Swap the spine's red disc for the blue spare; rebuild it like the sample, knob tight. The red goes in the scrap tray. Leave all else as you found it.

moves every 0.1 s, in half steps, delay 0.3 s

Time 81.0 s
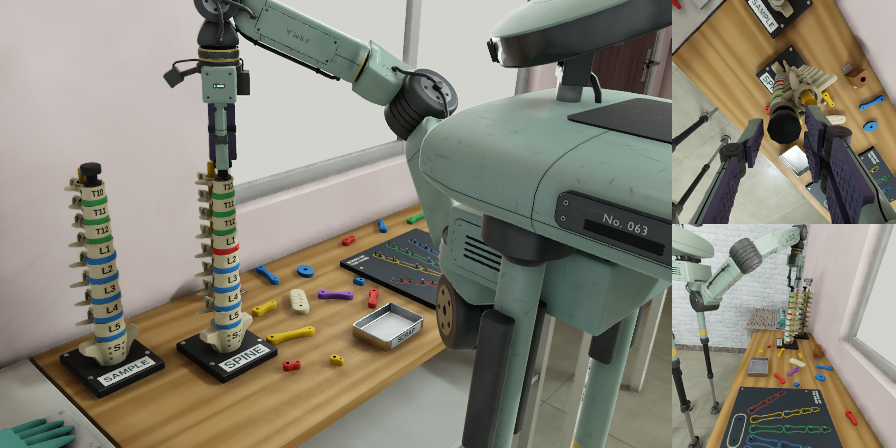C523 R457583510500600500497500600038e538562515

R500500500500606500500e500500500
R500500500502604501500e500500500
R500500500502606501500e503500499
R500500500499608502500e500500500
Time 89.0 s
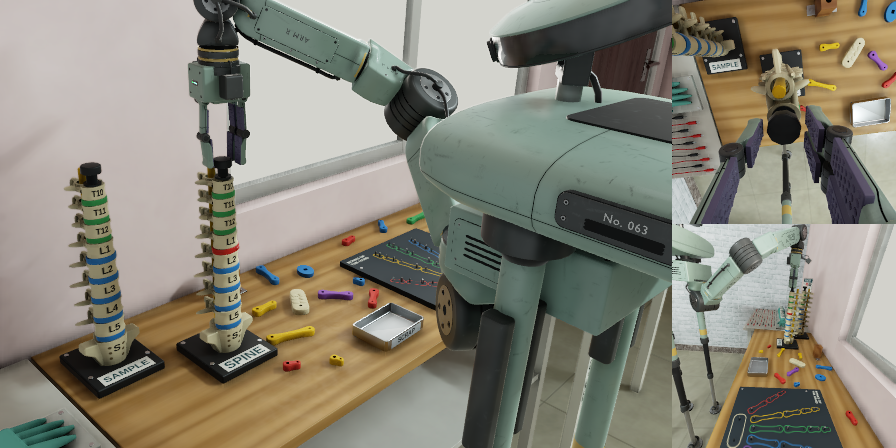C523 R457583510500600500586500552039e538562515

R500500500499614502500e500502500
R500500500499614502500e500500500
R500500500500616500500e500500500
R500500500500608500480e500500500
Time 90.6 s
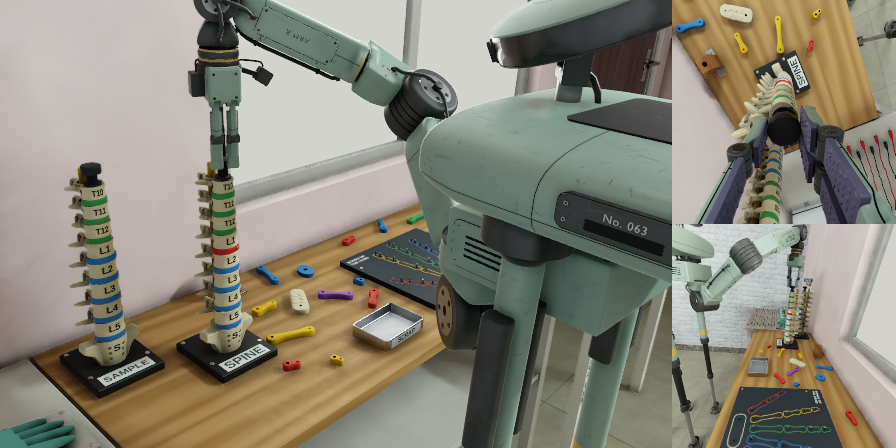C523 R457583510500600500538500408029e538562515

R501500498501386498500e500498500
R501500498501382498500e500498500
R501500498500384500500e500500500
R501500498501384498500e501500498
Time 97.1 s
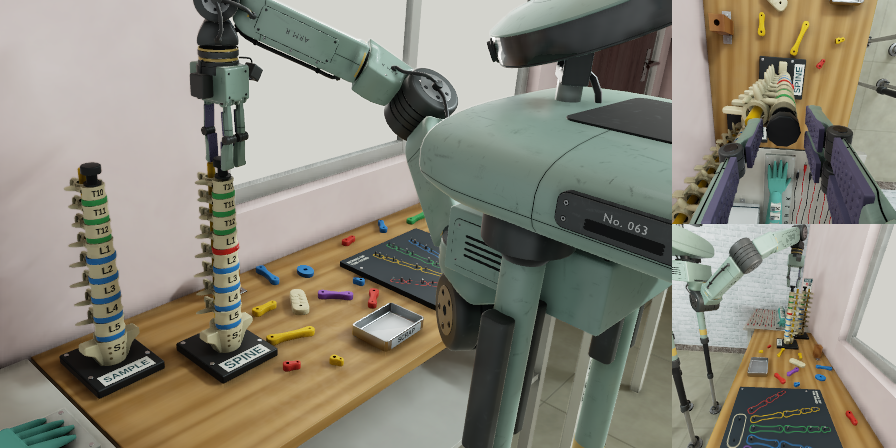C523 R457583510500600500569500428039e538561515

hold
hold
hold
hold
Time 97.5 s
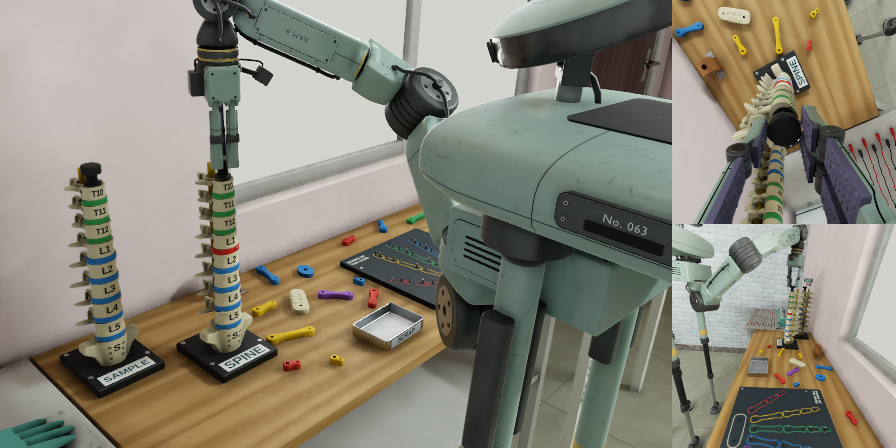C523 R457583510500600500532500405030e538561515

hold
R501500498500486500500
R501500498500466500500e493516510
R501500498500432500500
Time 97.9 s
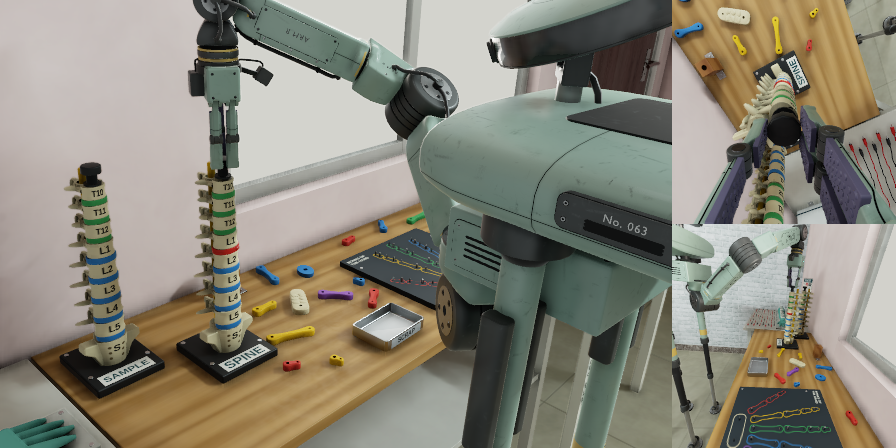C523 R457583510500600500532500405030e538561515

R501500498500402500500e494510506
R501500498500388500500e502500501
R501500498500384500500e503498499
R501500498500384500500e500500500
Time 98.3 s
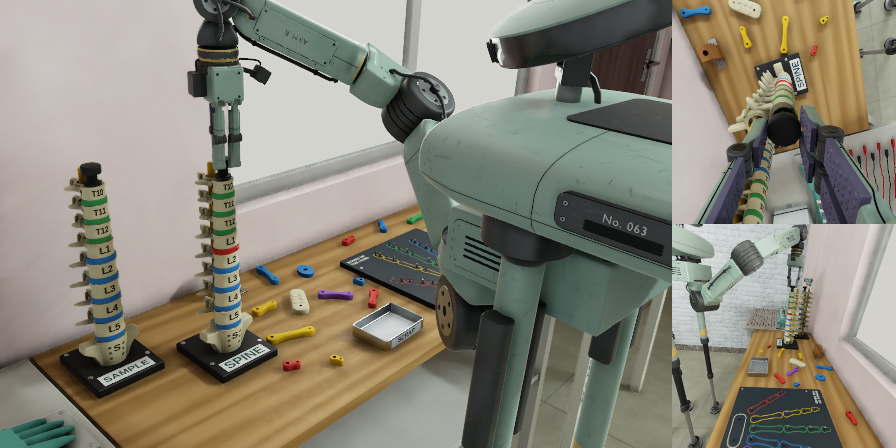C523 R457583510500600500555500416029e536564516

R501498498500382500500e500500500
R501498498500384500500e500498500
R501498498501386498500e500498500
R501498498501384498500e501498498
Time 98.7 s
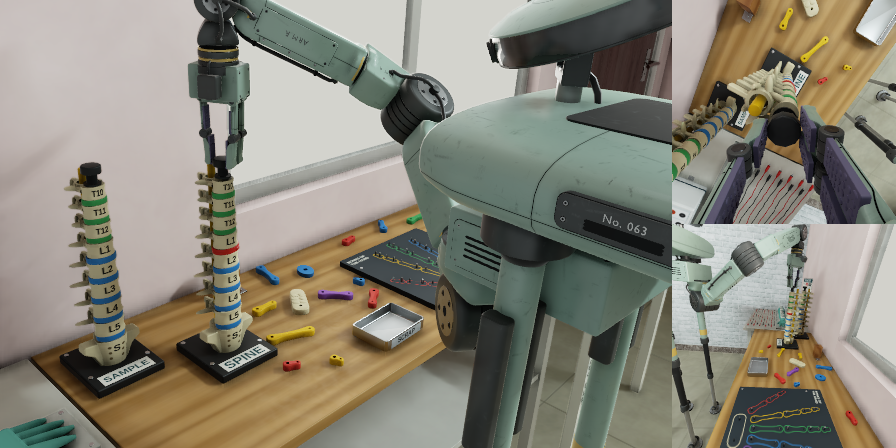C523 R457583510500600500596500473029e536564516

R501498498500384500500e501498498
R503498499501382498500e501498498
R503498499501384498500e498498499
R503498499501386498500e498498499
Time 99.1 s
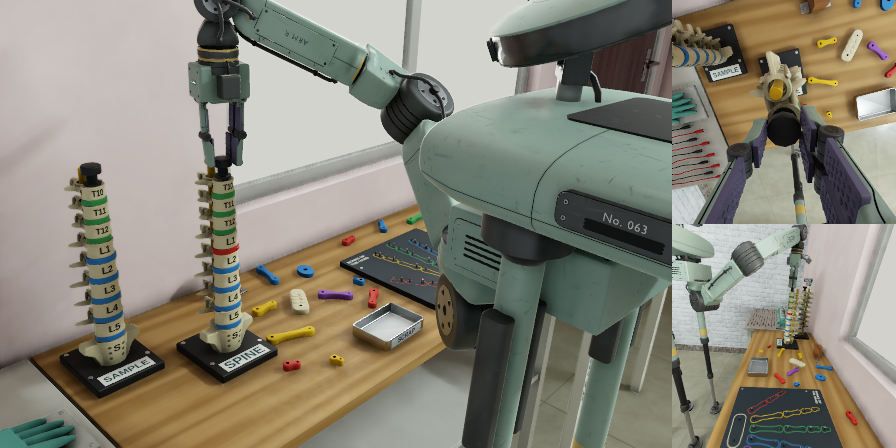C523 R457583510499600500579500561029e536564516

R503498499501384498500e499498497
R503498499501382498500e499498497
R502498501503386499500e498498499
R502498501503386499500e501496498
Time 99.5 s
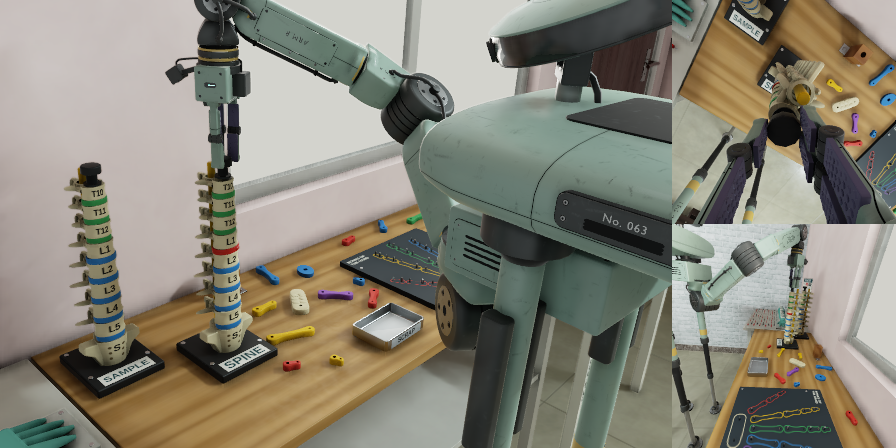C523 R457583510499600500508500600029e536564516

R502496501503386499500e501496498
R500496500502386501500e501496498
R500496500500384500500e501498498
R500496500500384500500e501498498
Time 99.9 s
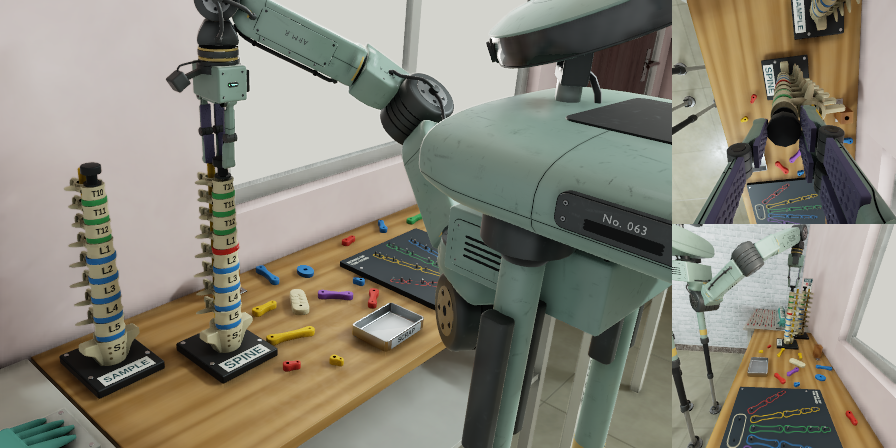C523 R457582510500600500430500571029e536564516

R500496500502386501500e501498498
R500496500502386501500e501498498
R500496500500384500500e501498498
R500496500500384500500e500498500
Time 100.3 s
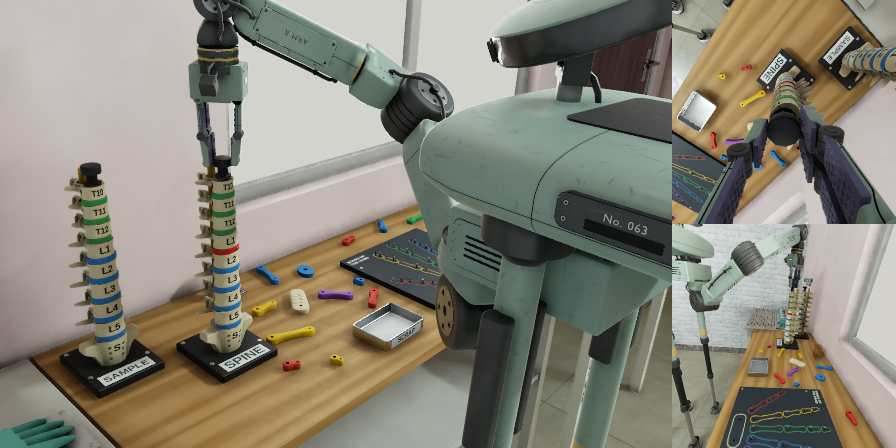C523 R457582510500600500400500496029e536563516

R500496500500384500500e500498500
R500496500500386500500e499498497
R500496500500394500500e499498497
R500496500500434500500
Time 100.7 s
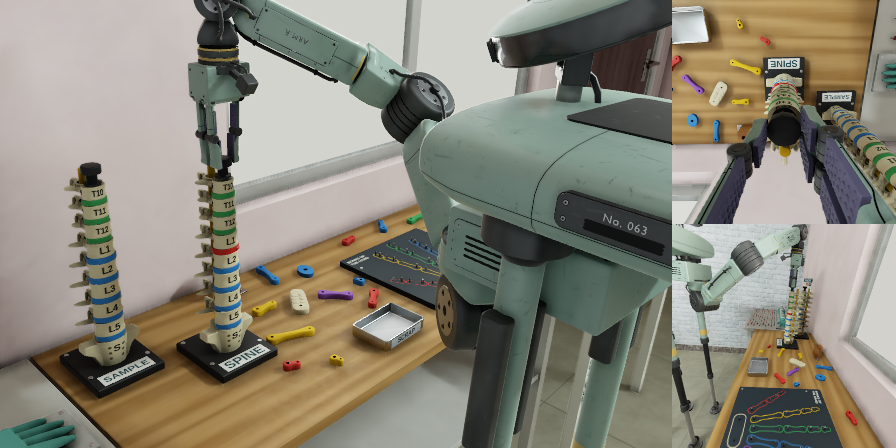C523 R457582510500600500436500423029e537563516

R501496498502474501500
hold
hold
R500496500500500500510
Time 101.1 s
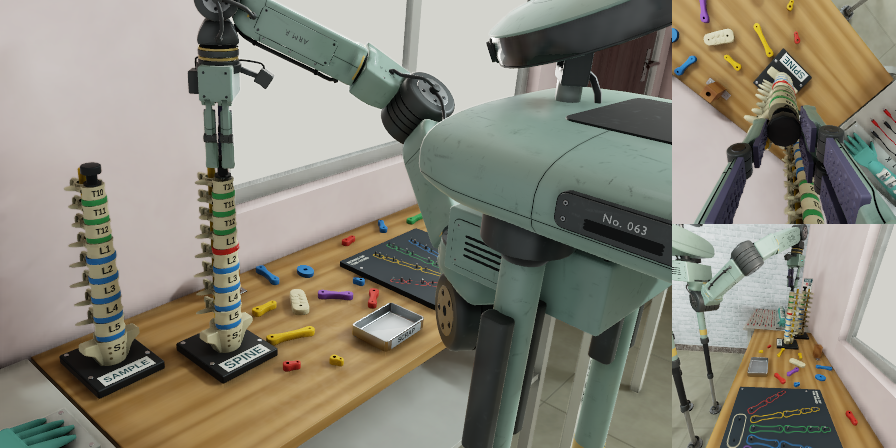C523 R457582510500600500501500400029e536563516

R500496500500500500509
hold
hold
R500500500500508500500
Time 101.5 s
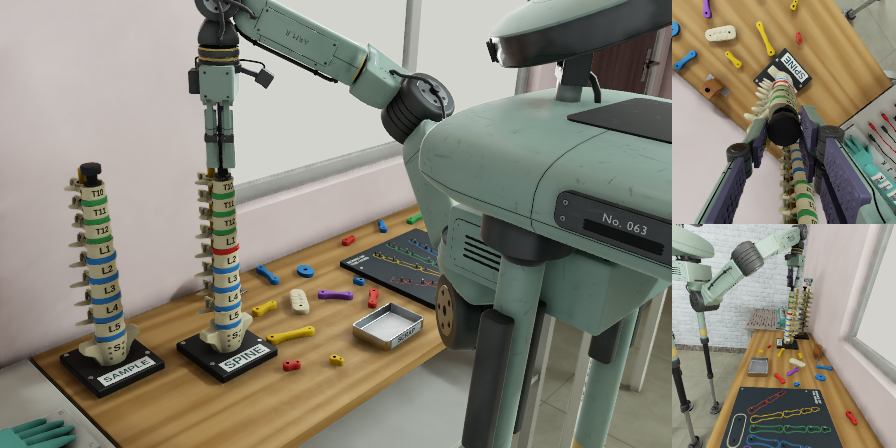C523 R457582510499600500503500400032e536564516

R500500500500546500500e502494496
R500500500500588500500
R500502500500610500500e506490494
R500500500500616500500e501498498
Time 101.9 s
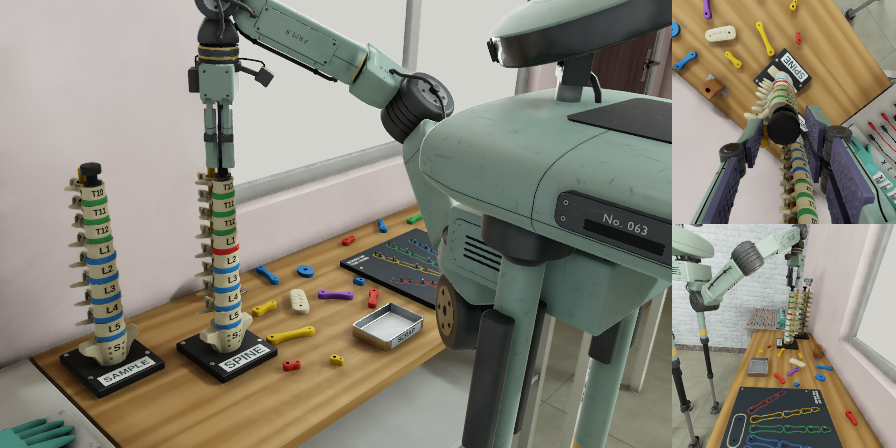C523 R457582510500600500501500400039e536563516

R500502500500616500500e499502502
R500500500500616500500e500500500
R500500500499612502500e502500501
R500500500499616502500e502502501
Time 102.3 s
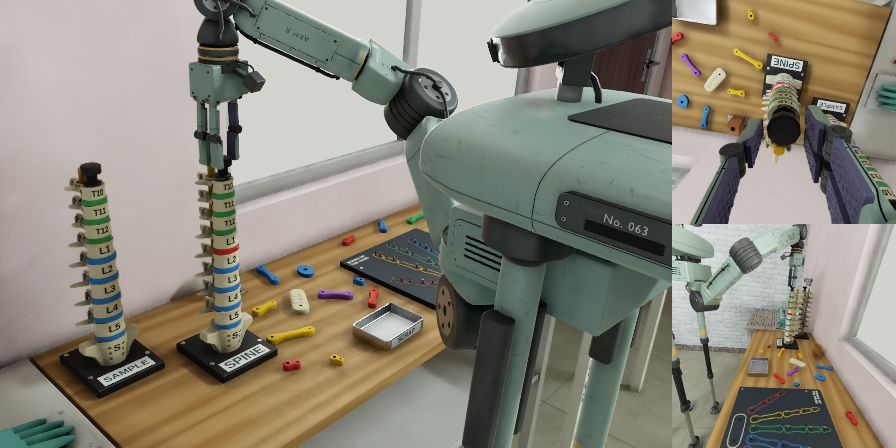C523 R457582510500600500444500417039e537562515

R500500500500616500500e500502500
R500500500500614500500e500500500
R500500500500616500500e500500500
R500502500500616500500e502500501
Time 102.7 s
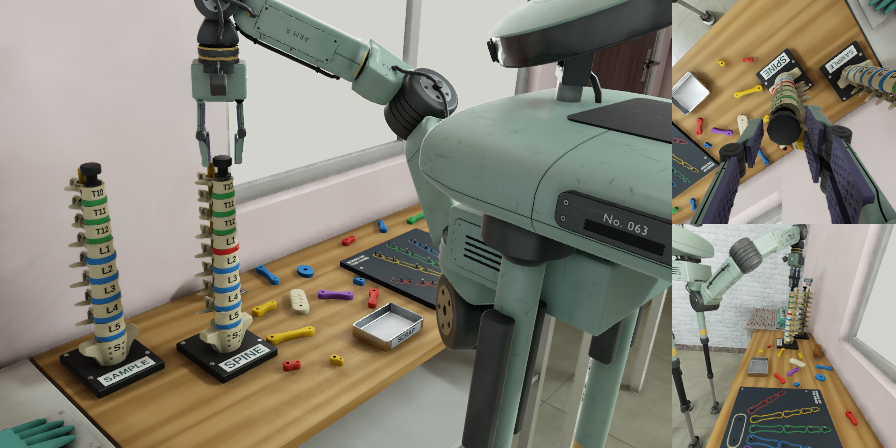C523 R457582510500600500400500498039e537562515

R500502500500614500500e502500501
R500500500499614502500e502500501
R500500500499614502500e502502501
R500500500500614500500e500502500
